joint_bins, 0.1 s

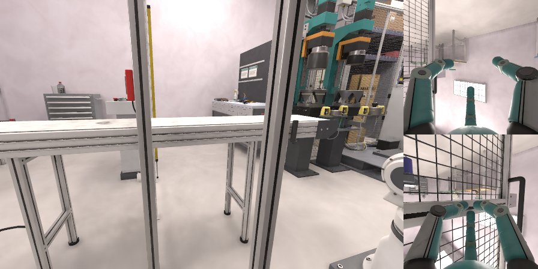R joints 17 2 -13 121 -4 -100 2, 566 -269 1046, 78 -46 -42, 62 64 45, 12, tips 0 -14 146, 12 7 147, -12 7 147. L joints 5 8 -4 129 41 -86 -40, 520 170 1000, 83 -25 -49, 1 90 -44, 79, tips 0 54 147, 38 -22 147, -38 -22 147. Torso joints 484. Base. Camera -103 -886 1014, -6 -97 -24, -100 5 1

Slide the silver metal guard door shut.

128 134 136 126 133 129 128 22 128 128 128 128 128 128 128 128 128 131 125 128 131 127 119 133 107 128 126 128 125 129 128 131 129 128 128 128 128 128
